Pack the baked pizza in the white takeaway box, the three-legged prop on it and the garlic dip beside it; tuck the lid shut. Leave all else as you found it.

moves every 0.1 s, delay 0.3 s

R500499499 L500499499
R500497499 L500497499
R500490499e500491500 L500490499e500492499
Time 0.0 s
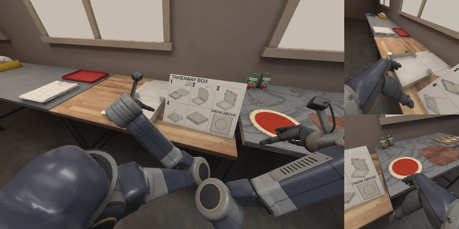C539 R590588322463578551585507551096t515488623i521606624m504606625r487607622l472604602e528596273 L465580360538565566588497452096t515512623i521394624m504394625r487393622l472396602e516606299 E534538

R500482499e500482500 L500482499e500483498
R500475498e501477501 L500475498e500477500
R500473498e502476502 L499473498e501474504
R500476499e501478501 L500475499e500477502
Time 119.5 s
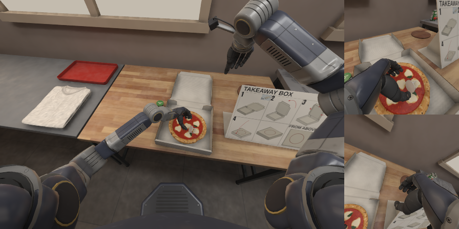C555 R560579364500600500552500585036t515522624i521572626m504572625r487573621l472575609e604553293 L521645338552582478461500408063t515492624i521414626m504414625r488414622l473412609e421621279 E500554

hold
hold
hold
hold
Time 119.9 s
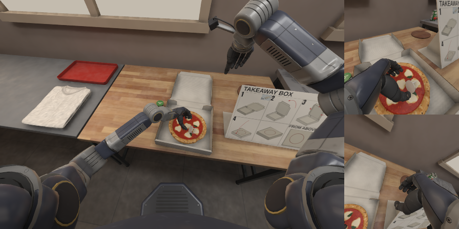C555 R560579364500600500552500585036t515522624i521572626m504572625r487573621l472575609e604553293 L521645338552582478461500408063t515492624i521414626m504414625r488414622l473412609e421621279 E500554

hold
hold
hold
hold
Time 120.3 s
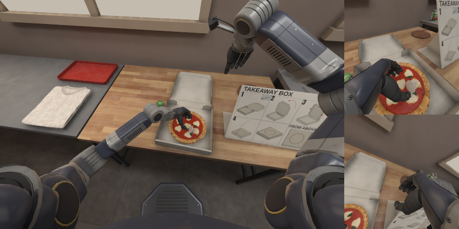C555 R560579364500600500552500585036t515522624i521572626m504572625r487573621l472575609e604553293 L521645338552582478461500408063t515492624i521414626m504414625r488414622l473412609e421621279 E500554

hold
hold
hold
hold
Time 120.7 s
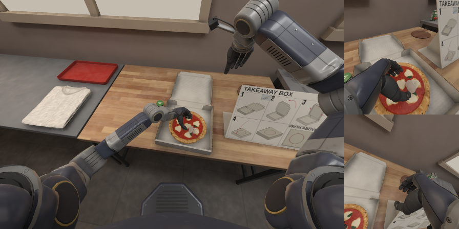C555 R560579364500600500552500585036t515522624i521572626m504572625r487573621l472575609e604553293 L521645338552582478461500408063t515492624i521414626m504414625r488414622l473412609e421621279 E500554

hold
hold
hold
hold
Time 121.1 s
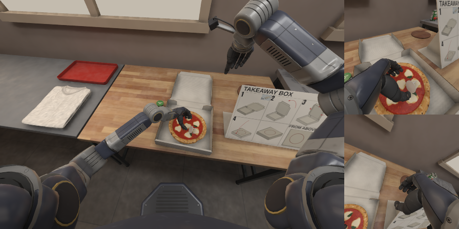C555 R560579364500600500552500585036t515522624i521572626m504572625r487573621l472575609e604553293 L521645338552582478461500408063t515492624i521414626m504414625r488414622l473412609e421621279 E500554

hold
hold
hold
hold
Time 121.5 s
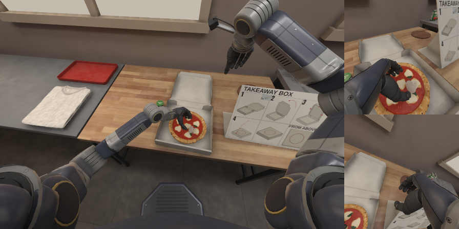C555 R560579364500600500552500585036t515522624i521572626m504572625r487573621l472575609e604553293 L521645338552582478461500408063t515492624i521414626m504414625r488414622l473412609e421621279 E500554

hold
hold
hold
hold
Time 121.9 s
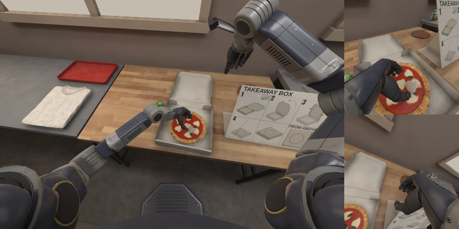C555 R560579364500600500552500585036t515522624i521572626m504572625r487573621l472575609e604553293 L521645338552582478461500408063t515492624i521414626m504414625r488414622l473412609e421621279 E500554

hold
hold
hold
hold
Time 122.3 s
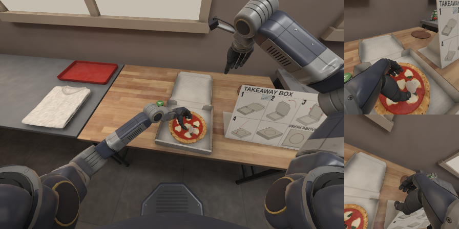C555 R560579364500600500552500585036t515522624i521572626m504572625r487573621l472575609e604553293 L521645338552582478461500408063t515492624i521414626m504414625r488414622l473412609e421621279 E500554

hold
hold
hold
hold
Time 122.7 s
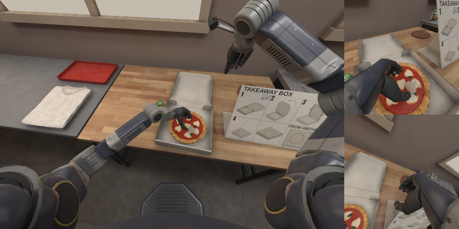C555 R560579364500600500552500585036t515522624i521572626m504572625r487573621l472575609e604553293 L521645338552582478461500408063t515492624i521414626m504414625r488414622l473412609e421621279 E500554

hold
hold
hold
hold
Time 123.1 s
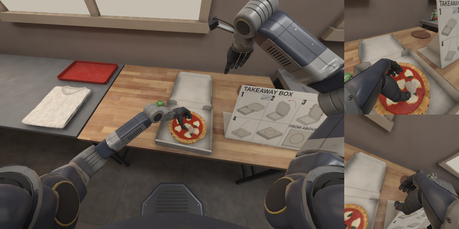C555 R560579364500600500552500585036t515522624i521572626m504572625r487573621l472575609e604553293 L521645338552582478461500408063t515492624i521414626m504414625r488414622l473412609e421621279 E500554

hold
hold
hold
hold
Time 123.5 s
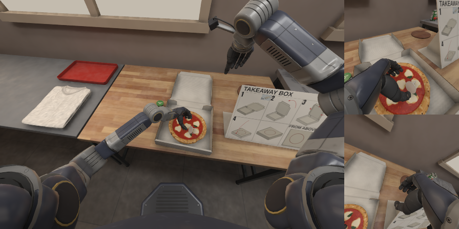C555 R560579364500600500552500585036t515522624i521572626m504572625r487573621l472575609e604553293 L521645338552582478461500408063t515492624i521414626m504414625r488414622l473412609e421621279 E500554

hold
hold
hold
hold
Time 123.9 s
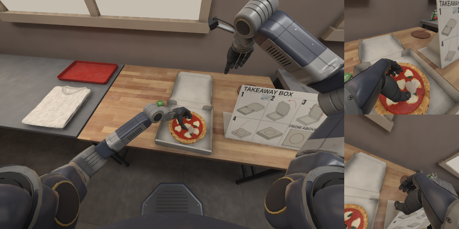C555 R560579364500600500552500585036t515522624i521572626m504572625r487573621l472575609e604553293 L521645338552582478461500408063t515492624i521414626m504414625r488414622l473412609e421621279 E500554

hold
hold
hold
hold
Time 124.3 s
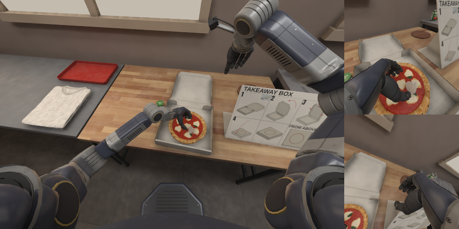C555 R560579364500600500552500585036t515522624i521572626m504572625r487573621l472575609e604553293 L521645338552582478461500408063t515492624i521414626m504414625r488414622l473412609e421621279 E500554

hold
hold
hold
hold
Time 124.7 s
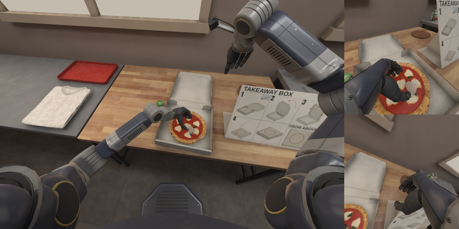C555 R560579364500600500552500585036t515522624i521572626m504572625r487573621l472575609e604553293 L521645338552582478461500408063t515492624i521414626m504414625r488414622l473412609e421621279 E500554

hold
hold
hold
hold
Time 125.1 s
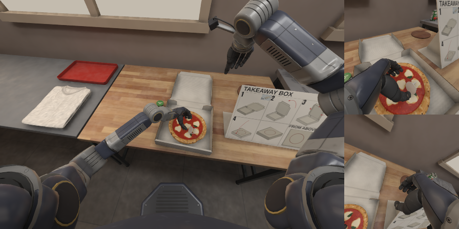C555 R560579364500600500552500585036t515522624i521572626m504572625r487573621l472575609e604553293 L521645338552582478461500408063t515492624i521414626m504414625r488414622l473412609e421621279 E500554

hold
hold
hold
hold
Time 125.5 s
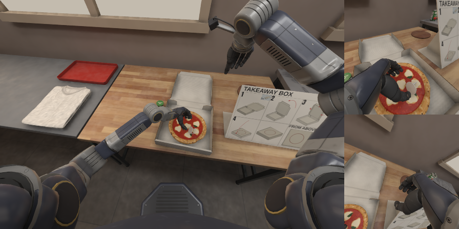C555 R560579364500600500552500585036t515522624i521572626m504572625r487573621l472575609e604553293 L521645338552582478461500408063t515492624i521414626m504414625r488414622l473412609e421621279 E500554

hold
hold
L500502496500496500500
L501505492500491500500
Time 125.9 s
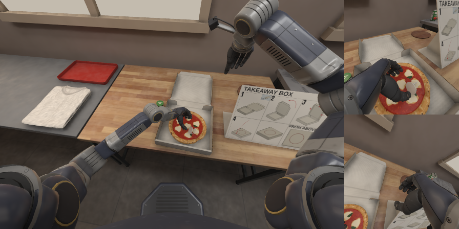C555 R560579364500600500552500585036t515522624i521572626m504572625r487573621l472575609e604553293 L521645338552582478461500408063t515492624i521414626m504414625r488414622l473412609e421621279 E500554

L503509487500484500500
L504511485500479500500
L505511486500480500500
L505511490501485500500
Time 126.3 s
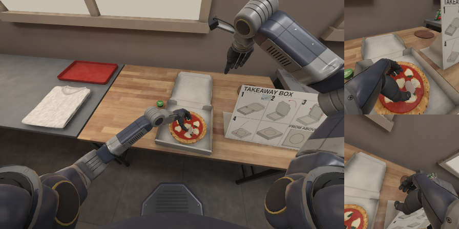C555 R560579364500600500552500585036t515522624i521572626m504572625r487573621l472575609e604553293 L521647335555582485474499403063t515492624i521414626m504414625r488414622l472412609e424626272 E500554

L506512495501492500500
L506511498
L504508499
L502505499
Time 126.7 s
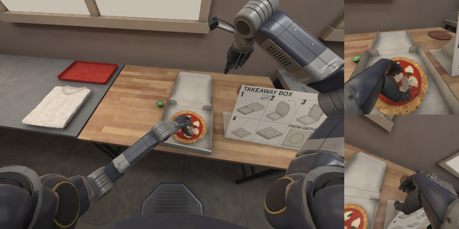C555 R560578364500600500552500585036t515522624i521572626m504572625r487573621l472575609e603553294 L524652332557582498496500400063t515492624i521414626m504414625r488414622l473412609e431632261 E500554

hold
L500500498
hold
hold
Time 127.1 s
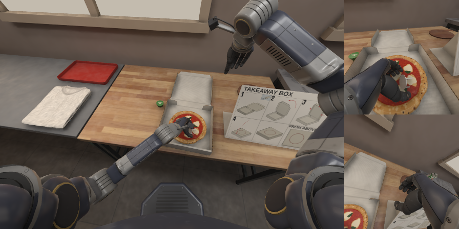C555 R560579364500600500552500585036t515522624i521572626m504572625r487573621l472575609e604553294 L525655332557582498496500400063t515492624i521414626m504414625r488414622l473412609e432632261 E500554

Lt500498500i500501500m500503500r500502500l500503500
Lt500489500i500509500m500511500r500511500l500511500
Lt500488500i500510500m500512500r500512500l500512500
Lt500489500i500511500m500511500r500511500l500510500
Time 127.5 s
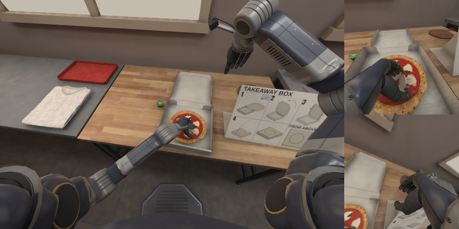C555 R560579364500600500552500585036t515522624i521572626m504572625r487573621l472575609e604553294 L525655331557582498496500400062t515492624i521414626m504415625r488415622l473413609e432632261 E500554

Lt500497500m500505500
Lt500502500i500502500m500501500r500503500l500503500
Lt500498499i500501499m500501499r500503500l500503500
Lt500496499
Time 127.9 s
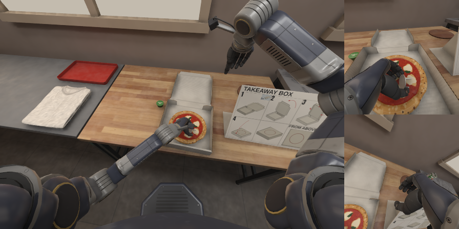C555 R560579364500600500552500585036t515522624i521572626m504572625r487573621l472575609e604553294 L525655331557582498496500400038t515480625i521427626m504427626r488428622l473426609e432632261 E500554

Lt500495499i500503499m500503499r500504500l500503500
Lt500497500
hold
Lt500498500m500501500r500496500l500496500
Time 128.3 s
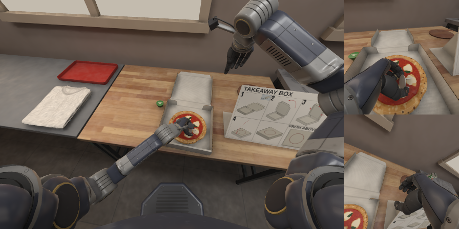C555 R560579364500600500552500585036t515522624i521572626m504572625r487573621l472575609e604553294 L525655331557582498496500400037t515480624i521428625m504427625r488432622l472430609e432632261 E500554

Lt500500501i501499501m500500501l500496500
Lt500498500
Lt499500500
Li500501500
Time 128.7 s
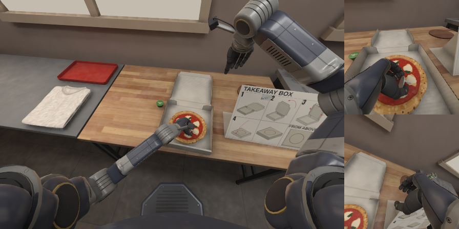C555 R560579364500600500552500585036t515522624i521572626m504572625r487573621l472575609e604553294 L525655331557582498496500400032t515477624i521430625m504430625r488430622l472428609e432632261 E500554

Lt500501500
hold
hold
hold
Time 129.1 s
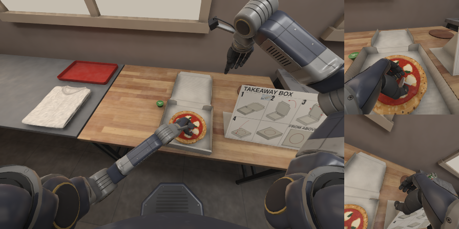C555 R560579364500600500552500585036t515522624i521572626m504572625r487573621l472575609e604553294 L525655331557582498496500400032t515477624i521430625m504430626r488429622l472427609e432632261 E500554

hold
hold
hold
hold
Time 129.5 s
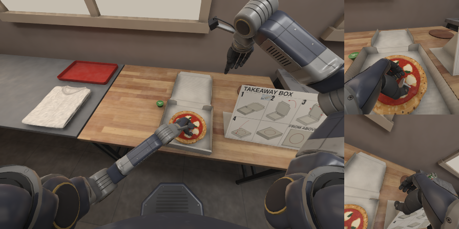C555 R560579364500600500552500585036t515522624i521572626m504572625r487573621l472575609e604553294 L525655331557582498496500400032t515477624i521430625m504430626r488429622l472427609e432632261 E500554

hold
hold
hold
hold
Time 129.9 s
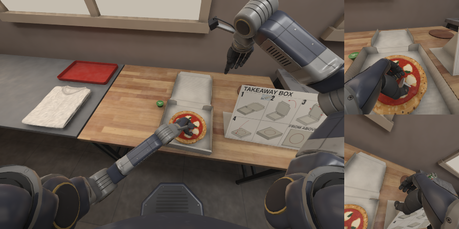C555 R560579364500600500552500585036t515522624i521572626m504572625r487573621l472575609e604553294 L525655331557582498496500400032t515477624i521430625m504430626r488429622l472427609e432632261 E500554

hold
hold
hold
hold
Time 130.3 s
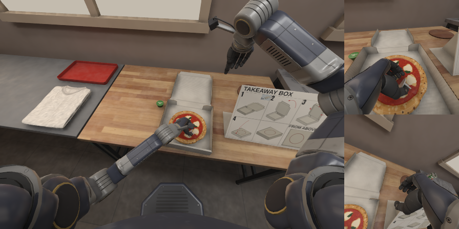C555 R560579364500600500552500585036t515522624i521572626m504572625r487573621l472575609e604553294 L525655331557582498496500400032t515477624i521430625m504430626r488429622l472427609e432632261 E500554

hold
hold
hold
hold
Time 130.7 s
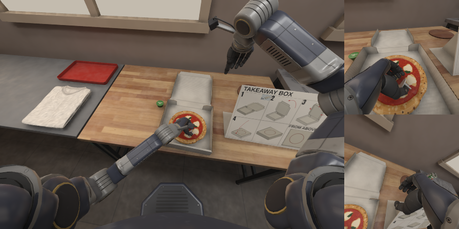C555 R560579364500600500552500585036t515522624i521572626m504572625r487573621l472575609e604553294 L525655331557582498496500400032t515477624i521430625m504430626r488429622l472427609e432632261 E500554

hold
hold
hold
hold
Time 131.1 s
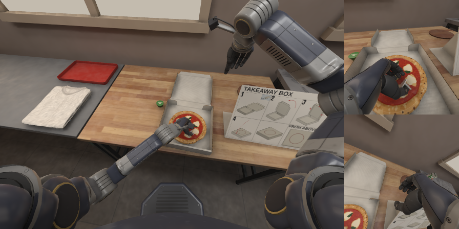C555 R560579364500600500552500585036t515522624i521572626m504572625r487573621l472575609e604553294 L525655331557582498496500400032t515477624i521430625m504430626r488429622l472427609e432632261 E500554

hold
hold
hold
hold
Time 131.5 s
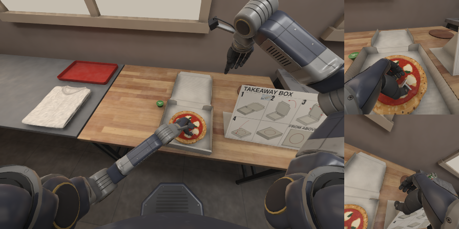C555 R560579364500600500552500585036t515522624i521572626m504572625r487573621l472575609e604553294 L525655331557582498496500400032t515477624i521430625m504430626r488429622l472427609e432632261 E500554

hold
hold
hold
hold
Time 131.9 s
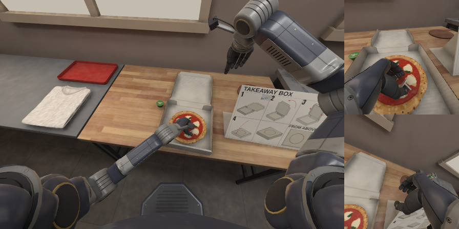C555 R560579364500600500552500585036t515522624i521572626m504572625r487573621l472575609e604553294 L525655331557582498496500400032t515477624i521430625m504430626r488429622l472427609e432632261 E500554

hold
hold
hold
hold
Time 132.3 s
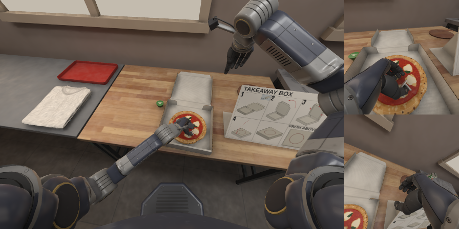C555 R560579364500600500552500585036t515522624i521572626m504572625r487573621l472575609e604553294 L525655331557582498496500400032t515477624i521430625m504430626r488429622l472427609e432632261 E500554

hold
hold
hold
hold
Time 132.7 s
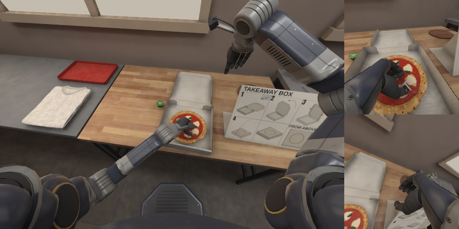C555 R560579364500600500552500585036t515522624i521572626m504572625r487573621l472575609e604553294 L525655331557582498496500400032t515477624i521430625m504430626r488429622l472427609e432632261 E500554

hold
hold
hold
hold
